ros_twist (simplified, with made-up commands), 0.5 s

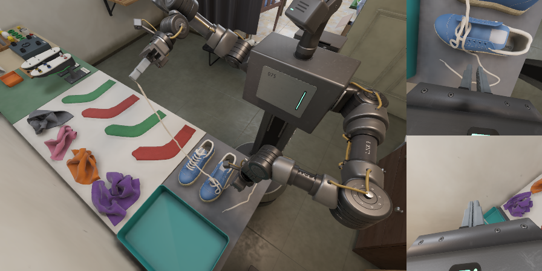R 555 -326 559, 96 8 -26, -8 -82 -56, 1. L 469 34 119, 2 -26 -97, -100 -8 0, 12. Base. Camera 767 147 920, -41 -39 -83, -65 76 -4

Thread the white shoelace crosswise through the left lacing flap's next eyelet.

right_twist: {linear: {x: 0.002, y: -0.006, z: 0.010}, angular: {x: 0.00, y: 0.00, z: 0.00}}
right_gripper: {position: 0.000}
left_twist: {linear: {x: 0.000, y: 0.000, z: 0.000}, angular: {x: 0.00, y: 0.00, z: 0.00}}
left_gripper: {position: 0.012}
cmd_vel: {linear: {x: 0.000, y: 0.000}, angular: {z: 0.000}}
